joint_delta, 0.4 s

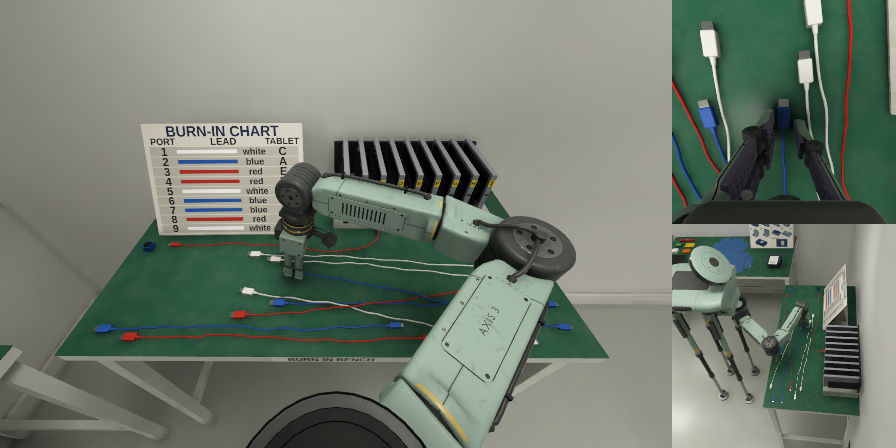R joints 51 93 -86 121 95 -84 -8, 641 99 826, 3 13 -99, 98 -21 0, 23. Torso joints 617. Base. Head 0 43. Camera 239 0 1351, 73 0 -69, 0 -100 0

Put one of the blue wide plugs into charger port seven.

R499496494500493503501500 B500500500
